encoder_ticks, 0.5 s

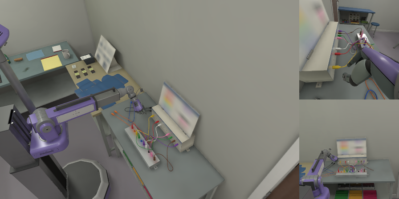R joints -15 84 165 -40 -77 134, 765 64 130, 51 2 -86, -17 -98 -13, 8, tips 15 28 122, 15 66 123, 6 36 86, -9 32 78, -18 32 71. Torso joints 697. Base. Camera 467 -1046 1392, 21 68 -70, 95 -32 -3
1873,3005,165,1594,1167,3573,8,15,28,122,15,66,123,6,36,86,-9,32,78,-18,32,71,697,0,0,2048

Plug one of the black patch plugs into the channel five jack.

1767,2940,253,1537,1066,3712,8,15,29,122,15,66,123,6,36,87,-9,31,77,-18,32,71,697,0,0,2048
